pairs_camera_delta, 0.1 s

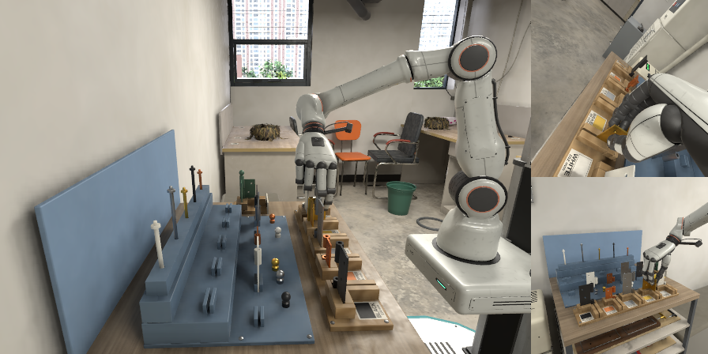R 153 69 874, -4 98 20, 0 20 -98, 10, tips 21 50 177, 33 82 178, 10 82 178, -14 60 81, -31 58 74. Base. Camera 359, 0 -96 -29

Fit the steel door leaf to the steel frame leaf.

position x=-2 y=-32 z=-10 rotation rx=+0.0 ry=+3.2 rz=+0.6 grip=+9 thumb thumb_x=+0 thumb_y=-4 thumb_z=+0 index index_x=+0 index_y=+4 index_z=+0 middle middle_x=+0 middle_y=+5 middle_z=+0 ring ring_x=+0 ring_y=-3 ring_z=+8 little little_x=+0 little_y=-2 little_z=+7 | base forward=+0 left=+0 turn_left=+0.0
